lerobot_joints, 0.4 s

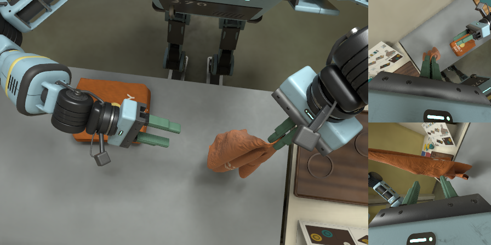R joints 96 50 -65 112 -59 46 28, 451 -53 1216, 9 93 -37, 48 -36 -80, 52. L joints 157 32 -94 82 -58 92 9, 452 131 1428, 38 -25 -89, -72 -69 -12, 3. Torso joints 482. Base. Camera 509 -16 2002, -11 -1 -99, -12 99 0
{"right_j1.pos": 95.7, "right_j2.pos": 49.6, "right_j3.pos": -64.9, "right_j4.pos": 112.5, "right_j5.pos": -59.2, "right_j6.pos": 45.9, "right_j7.pos": 28.3, "right_grip.pos": 47, "left_j1.pos": 157.5, "left_j2.pos": 31.6, "left_j3.pos": -94.4, "left_j4.pos": 82.4, "left_j5.pos": -58.4, "left_j6.pos": 92.0, "left_j7.pos": 8.9, "left_grip.pos": 2, "t1.pos": 482.3, "forward.pos": 0.0, "left.pos": 0.0, "turn_left.pos": 0.0}

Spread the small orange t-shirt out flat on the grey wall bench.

{"right_j1.pos": 89.8, "right_j2.pos": 50.1, "right_j3.pos": -61.2, "right_j4.pos": 113.7, "right_j5.pos": -60.5, "right_j6.pos": 44.5, "right_j7.pos": 10.5, "right_grip.pos": 50, "left_j1.pos": 157.0, "left_j2.pos": 31.2, "left_j3.pos": -94.0, "left_j4.pos": 81.6, "left_j5.pos": -58.3, "left_j6.pos": 92.8, "left_j7.pos": 17.6, "left_grip.pos": 0, "t1.pos": 482.7, "forward.pos": 0.1, "left.pos": 0.0, "turn_left.pos": 0.0}
